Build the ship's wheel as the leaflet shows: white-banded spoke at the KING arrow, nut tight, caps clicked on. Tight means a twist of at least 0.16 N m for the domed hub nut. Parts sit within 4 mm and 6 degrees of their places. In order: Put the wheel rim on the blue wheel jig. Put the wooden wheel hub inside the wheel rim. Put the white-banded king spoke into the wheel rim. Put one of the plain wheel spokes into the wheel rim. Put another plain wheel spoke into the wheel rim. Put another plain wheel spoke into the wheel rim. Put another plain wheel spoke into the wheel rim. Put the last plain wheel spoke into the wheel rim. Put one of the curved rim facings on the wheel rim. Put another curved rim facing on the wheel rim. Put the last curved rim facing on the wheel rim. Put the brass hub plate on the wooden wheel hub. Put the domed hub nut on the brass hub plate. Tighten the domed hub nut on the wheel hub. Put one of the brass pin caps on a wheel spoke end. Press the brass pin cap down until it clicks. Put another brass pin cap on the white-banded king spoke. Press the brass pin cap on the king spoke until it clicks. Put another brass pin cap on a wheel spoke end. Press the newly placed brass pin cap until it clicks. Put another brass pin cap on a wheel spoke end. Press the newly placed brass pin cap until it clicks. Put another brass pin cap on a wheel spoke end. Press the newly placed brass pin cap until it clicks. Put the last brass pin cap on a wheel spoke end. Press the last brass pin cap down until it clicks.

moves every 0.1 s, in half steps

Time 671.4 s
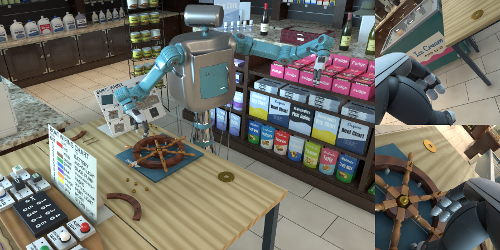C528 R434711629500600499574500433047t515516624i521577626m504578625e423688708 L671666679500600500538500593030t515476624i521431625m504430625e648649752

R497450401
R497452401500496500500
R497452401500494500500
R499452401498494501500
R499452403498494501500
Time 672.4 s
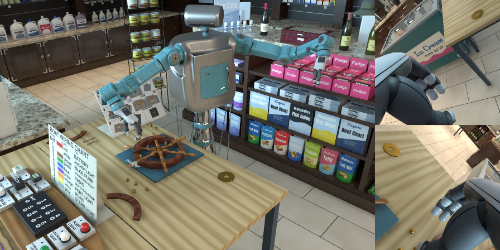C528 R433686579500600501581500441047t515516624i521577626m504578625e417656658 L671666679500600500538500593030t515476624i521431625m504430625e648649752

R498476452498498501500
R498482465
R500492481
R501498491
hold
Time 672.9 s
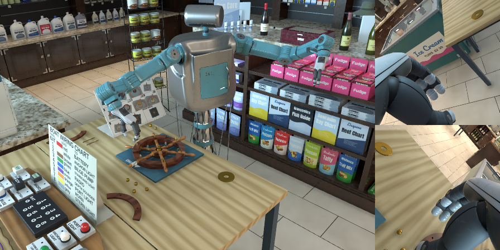C528 R432682571500600500581500442047t515516624i521577626m504578625e422649650 L671666679500600500538500593030t515476624i521431625m504430625e648649752

hold
hold
B498500500
B492501500
B483503500
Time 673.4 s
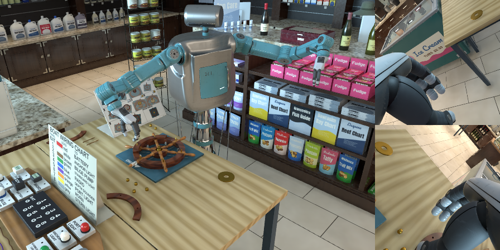C528 R432683572500600500581500442047t515516624i521577626m504578625e421649651 L671667679500600500538500593030t515476624i521431625m504430625e647649753

B474505500
B465507501
B457508501
B451509501
B445510501
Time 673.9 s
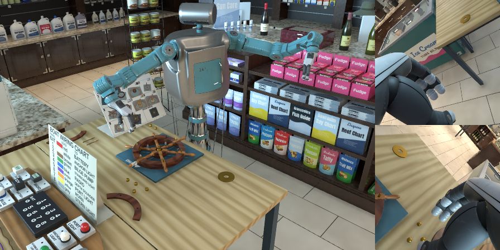C528 R423683594500600500581500442047t515516624i521577626m504578625e414649670 L662666702500600500538500593030t515476624i521431625m504430625e640649773

B440512501
B437512500
B435512500
B434512501
B434512501
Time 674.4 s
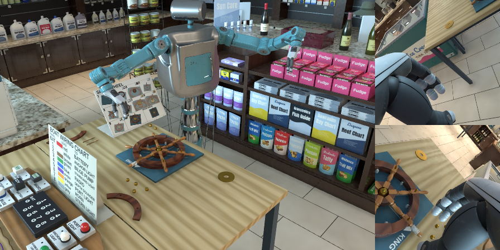C528 R410683628500600500581500442047t515516624i521577626m504578625e401649704 L649666737500600500537500593030t515476624i521431625m504430625e627649807

B436512501
B439512501
B444511501
B449509501
B456508500
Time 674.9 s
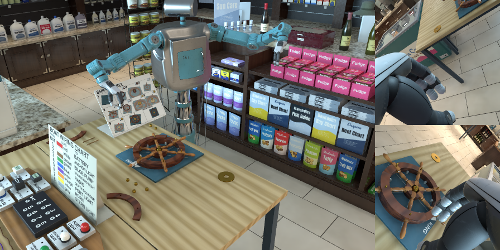C528 R400682655500600500582500442047t515516624i521577626m504578625e389649734 L638666765500600500537500593030t515476624i521431625m504430625e614649838

B463507500
B471506500
B480504501
B489502501
B496498500
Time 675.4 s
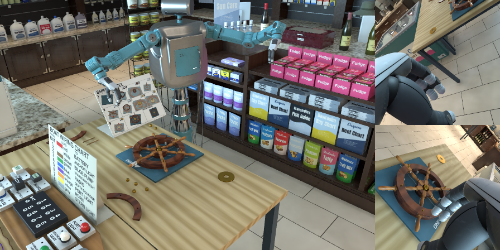C528 R395682669500600500582500442047t515516624i521577626m504578625e384649748 L633666779500600500537500593030t515476624i521431625m504430625e609649852

R501502497 B496491500
B490482500
B483472500
B477463500
B473456500
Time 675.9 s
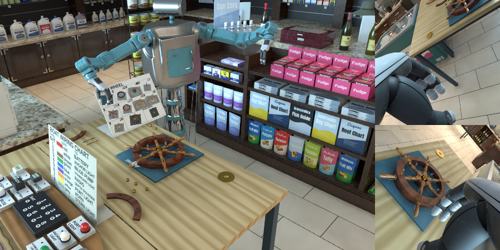C528 R379682668500600500582500442047t515516624i521577626m504578625e370649747 L616666778500600500537500593030t515476624i521431625m504430625e595649851

B470451500
B469447501
B468445501
B467445500
B468447500
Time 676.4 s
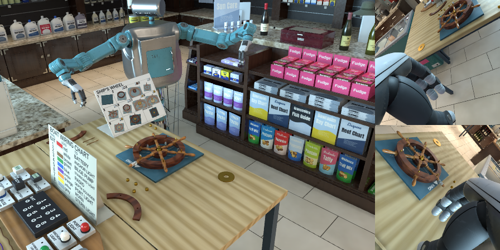C528 R344683667500600500582500442047t515516624i521577626m504578625e336649746 L581666777500600500537500593030t515476624i521431625m504430625e561649850

B471451500
B475457500
B479465500
B484473501
B490482501
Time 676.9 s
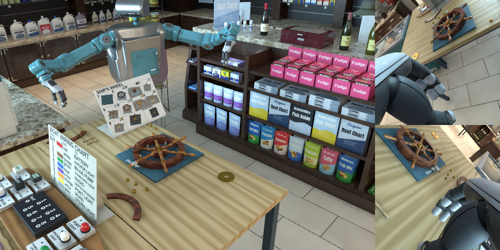C528 R320683666500600500582500443047t515516624i521577626m504578625e310649745 L558666776501600500537500593030t515476624i521431625m504430625e535649850

B496492500
hold
hold
hold
hold
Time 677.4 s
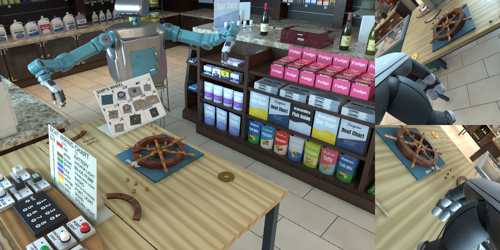C528 R320682666500600500582500443047t515516624i521577626m504578625e308649745 L558666776500600500537500593030t515476624i521431625m504430625e533649849

hold
hold
hold
hold
hold
R499520504500506500500
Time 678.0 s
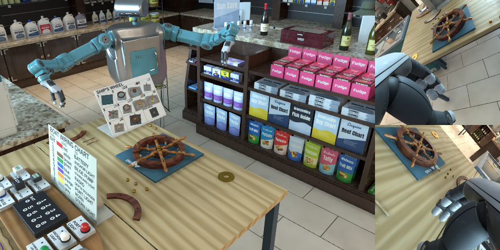C528 R320682665500600500582500443047t515516624i521577626m504578625e308649745 L557666776500600500537500593030t515476624i521431625m504430625e533649849

R500544513500512500500
R501570521500520500500e481554542
R498590526500526500500
R498602530500528500500
R496602531500528500500
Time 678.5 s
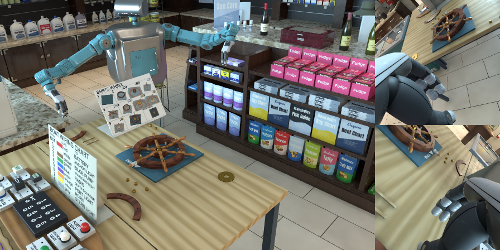C528 R320702671500600500570500428047t515516624i521577626m504578625e304663756 L557666776500600500537500593030t515476624i521431625m504430625e533649849

R497602528500526500500
R498602524500522500500
R499596517500516500500
R501584508500508500500
R501562504
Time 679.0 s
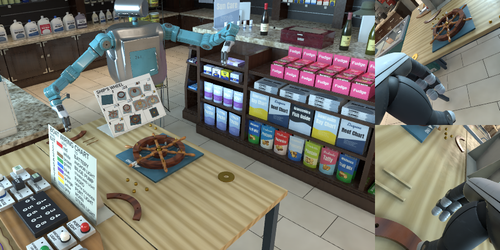C528 R319727676500600500556500417047t515516624i521577626m504578625e307676765 L557666776500600500537500593030t515476624i521431625m504430625e533649849

R501540502
R500518500
hold
hold
R502518499500502500500
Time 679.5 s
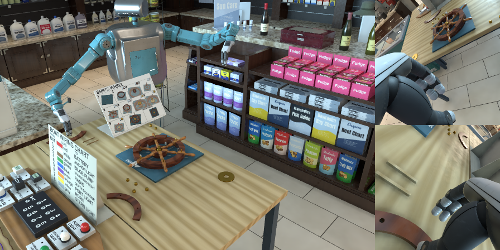C528 R319732676500600500556500417047t515516624i521577626m504578625e308678765 L557666776500600500537500593030t515476624i521431625m504430625e533649849

R502536499
R502546499
R501544497
R502538499
R500530500
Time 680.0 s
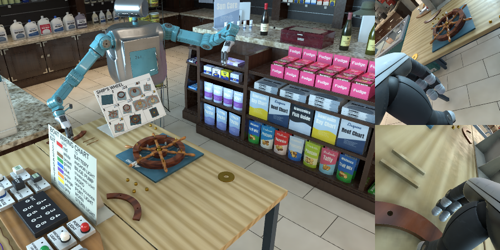C528 R320743676500600500556500417047t515516624i521577626m504578625e313681764 L557666776500600500537500593030t515476624i521431625m504430625e533649849

R500516500
hold
hold
Rt500503500i500496500m500498500
Rt500505500i500494500m500495500
Rt500505500
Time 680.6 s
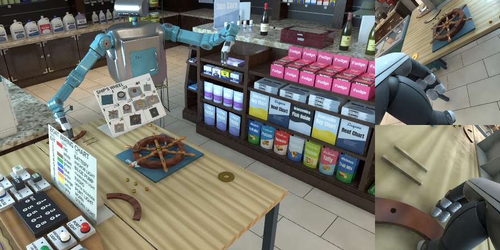C528 R320744676500600500556500417042t515518624i521574626m504576625e313682763 L557666776500600500537500593030t515476624i521431625m504430625e533649849

Rt500505500i500494500m500496500
Rt500504500i500494500m500496500
Rt500504500i500494500m500496500
Rt500504500i500493500m500496501
Rt500504500i500493499m500496500
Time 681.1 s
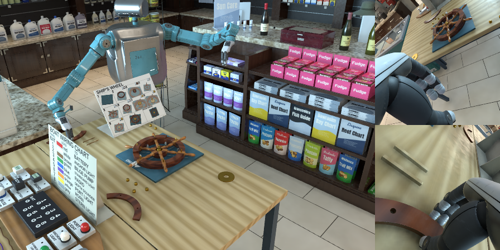C528 R320744676500600500556500417030t515524625i521567626m504570625e313682763 L557666776500600500537500593030t515476624i521431625m504430625e533649849

Rt500499500i500498499m500495500
Rm500494500
Rt500502500i500498500m501500500
Rt501511498i500493499m500500499
Rt501518496i500489497m500498498
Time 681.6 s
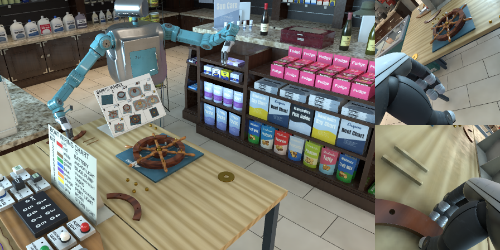C528 R319744676500600500556500417027t515524625i521565626m504566625e313682763 L557666776500600500537500593030t515476624i521431625m504430625e533649849

Rt502521494i500486496m500494498
R500490500
R500468500
R499436496i499486495m500494498
R501408491
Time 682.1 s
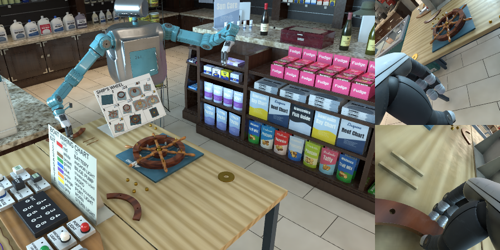C528 R319738676500600500556500417025t515526624i522565626m504566625e311680765 L557666776500600500537500593030t515476624i521431625m504430625e533649849

R509406470
R519428437500498500500
R539446430500490500500
R568448451500480500500
R589444482500474500500
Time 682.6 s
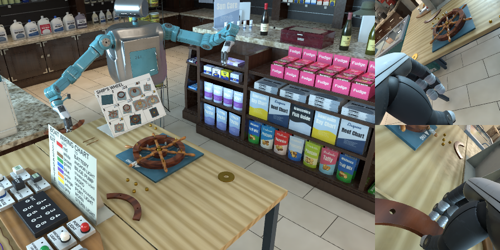C528 R326721664500600500560500420025t515525624i522564626m504565625e313671752 L557666776500600500537500593030t515476624i521431625m504430625e533649849

R599442504500470500500
R599442513499468498500
R598444515499468498500
R598444515500468500500
R601442516502468499500
